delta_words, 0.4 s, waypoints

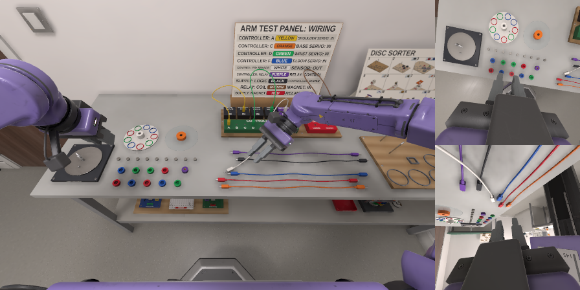R 122 485 336, -64 68 -36, 57 10 -82, 21. L -291 349 296, 0 93 37, 100 0 0, 21. Head 0 52. Camera 594, 0 78 62, 100 0 0

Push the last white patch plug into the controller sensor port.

R left 41 down 48 away 28 tipnear 9 cw 7 tipleft 5 L right 0
